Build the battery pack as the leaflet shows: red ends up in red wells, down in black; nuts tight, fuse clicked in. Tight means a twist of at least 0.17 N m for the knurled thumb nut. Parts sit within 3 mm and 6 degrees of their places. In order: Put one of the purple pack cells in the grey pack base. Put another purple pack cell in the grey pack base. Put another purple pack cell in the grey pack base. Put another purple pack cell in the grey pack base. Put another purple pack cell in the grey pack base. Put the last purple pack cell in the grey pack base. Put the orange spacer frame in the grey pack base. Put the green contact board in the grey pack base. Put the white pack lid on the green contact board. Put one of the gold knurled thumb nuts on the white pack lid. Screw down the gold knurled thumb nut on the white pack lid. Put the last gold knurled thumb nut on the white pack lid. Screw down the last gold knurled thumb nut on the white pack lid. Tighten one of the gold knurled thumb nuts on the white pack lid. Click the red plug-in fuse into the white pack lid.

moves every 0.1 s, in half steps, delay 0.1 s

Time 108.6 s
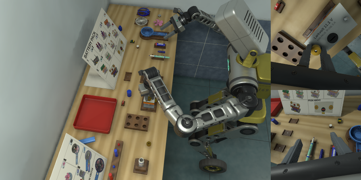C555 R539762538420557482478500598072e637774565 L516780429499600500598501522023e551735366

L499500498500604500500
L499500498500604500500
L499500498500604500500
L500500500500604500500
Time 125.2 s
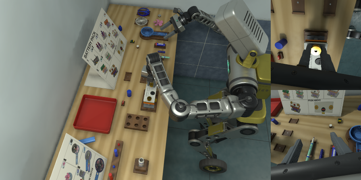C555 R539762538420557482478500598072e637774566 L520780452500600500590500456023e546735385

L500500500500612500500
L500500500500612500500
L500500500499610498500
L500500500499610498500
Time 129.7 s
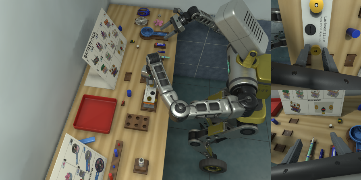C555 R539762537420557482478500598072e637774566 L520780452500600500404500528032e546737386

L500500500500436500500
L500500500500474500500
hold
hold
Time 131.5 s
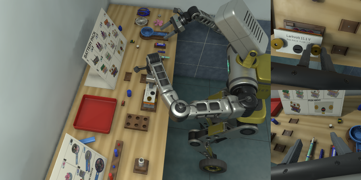C555 R539762538420557482478500598072e637774566 L520780452500600500533500595024e546736385

L500500500500612500500
L499500498500612500500
L499500498500612500500
L499500498500612500500
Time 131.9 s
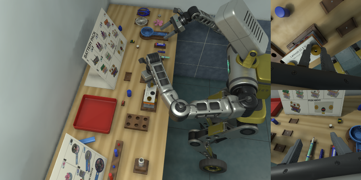C555 R539762538420557482478500598072e637774566 L520780452500600500587500549024e546736386

L499500498500610500500
L499500498500610500500
L499500498500612500500
L499500498500612500500
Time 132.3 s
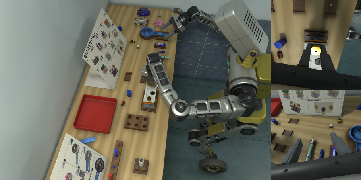C555 R539762538420557482478500598072e637774566 L520780452500600500591500459024e546735385

L499500498500612500500
L499500498500610500500
L499500498500610500500
L499500498500612500500
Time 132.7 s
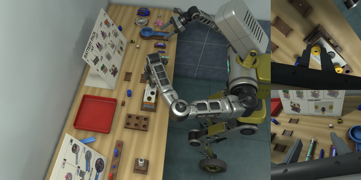C555 R539762538420557482478500598072e637774566 L520780452500600500530500405024e546735385

L500500500500612500500
L500500500500610500500
L500500500500612500500
L500500500500604500514
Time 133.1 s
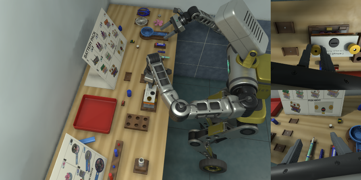C555 R539762538420557482478500598072e637774566 L520780452499600500459500409024e546735385

L500500500500568500508
L500500500500528500500
L500500500500508500500
hold
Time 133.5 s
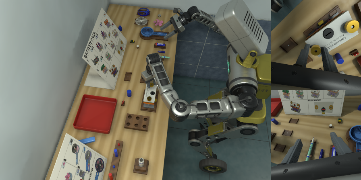C555 R539762537420557482478500598072e637774566 L520780452500600500413500450032e546735385

hold
hold
hold
L500500500500452500500
L500500500500406500500
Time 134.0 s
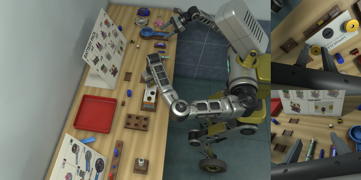C555 R539762538420557482478500598072e637774566 L520780452500600500415500447032e546735385

L500500500500390500500
L500500500500390500500
L500500500499390498500
L500500500499388498500
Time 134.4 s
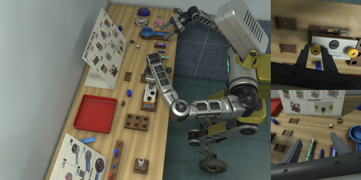C555 R539762538420557482478500598072e637774566 L520780452499600500470500405032e546735385

L500500500500388500500
L500500500500390500500
L500500500500390500500
L500500500500388500500
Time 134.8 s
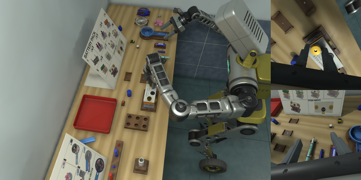C555 R539762537420557482478500598072e637774566 L520780452500600500559500420032e546735385

L500500500500388500500
L500500500500388500500
L500500500498388501500
L500500500498390501500
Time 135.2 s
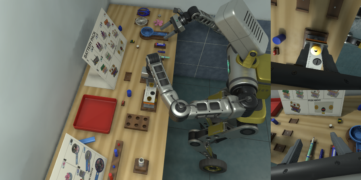C555 R539762537420557482478500598072e637774566 L520780452500600500600500491032e546735385

L500500500500390500500
L500500500500388500500
L500500500500388500500
L500500500500390500500
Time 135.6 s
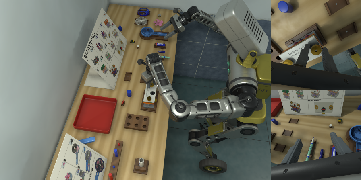C555 R539762537420557482478500598072e637774566 L520780452500600500580500559032e546736385

L500500500500390500500
L500500500500388500500
L500500500500388500500
L500500500500388500500
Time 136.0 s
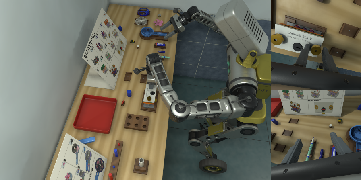C555 R539762537420557482478500598072e637774566 L520780452500600500510500600032e546736385

L500500500500388500500
L500502500499390498500
L500502500499390498500
L500500500498388501500
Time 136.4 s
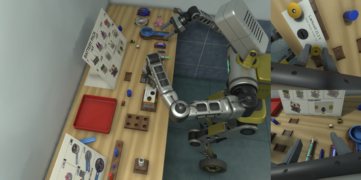C555 R539762538420557482478500598072e637774566 L520780452500600501426500567032e546737385

L500498500498388501500
L500498500500396500483
L500500500500432500500
L500500500500472500500
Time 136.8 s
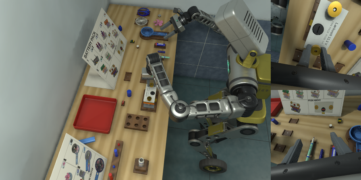C555 R539762538420557482478500598072e637774566 L520780452500600500400500502024e546737386

hold
hold
L500502500500546500500
L500502500500592500500
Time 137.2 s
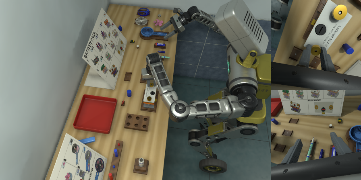C555 R539762538420557482478500598072e637774566 L520780452500600500400500493024e546737386

L500502500500610500500
L500502500500612500500
L500502500500612500500
L502502499500612500500
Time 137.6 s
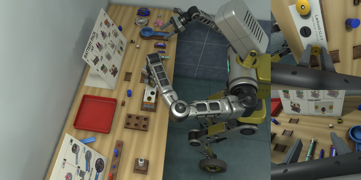C555 R539762538420557482478500598072e637774566 L520780452500600500420500560024e546737385

L502502499500612500500
L500502500500610500500
L500502500499610498500
L500502500499612498500
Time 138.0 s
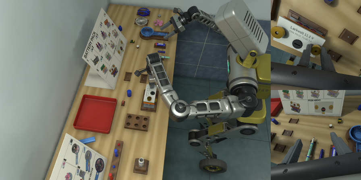C555 R539762538420557482478500598072e637774566 L520780452500600500501500600024e546736385

L502502499500612500500
L502502499500612500500
L499502498500612500500
L499502498500610500500
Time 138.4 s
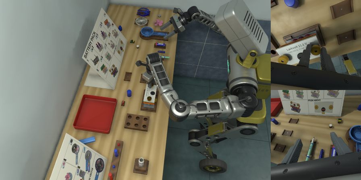C555 R539762538420557482478500598072e637774566 L520780452500600500568500573024e546736385

L499502498500610500500
L499502498499612498500
L499502498499612498500
L499502498500612500500
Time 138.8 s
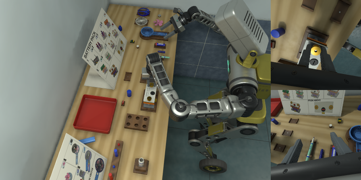C555 R539762538420557482478500598072e637774566 L520780452500600500599500488024e546735385

L499502498500610500500
L499502498500610500500
L499500498500612500500
L499500498500612500500
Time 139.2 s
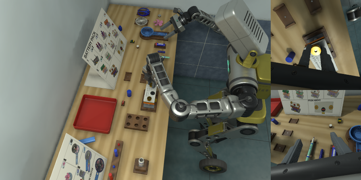C555 R539762538420557482478500598072e637774566 L520780452500600500566500425024e546735385

L499500498500610500500
L499502498500610500500
L497502499500612500500
L498502501500612500500
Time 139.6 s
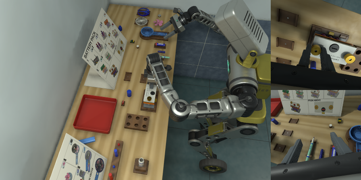C555 R539762538420557482478500598072e637774566 L520780452500600500479500402024e546735385

L500502500500612500500
L500500500500604500514
L500500500500568500508
L500500500500528500500
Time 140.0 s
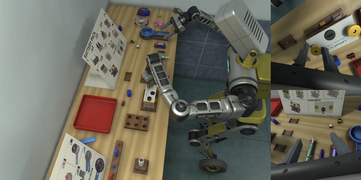C555 R539762537420557482478500598072e637774566 L520780452500600500416500445037e546735385

hold
hold
L500500500500500500500
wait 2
L500500500500454500500
L500500500500408500500
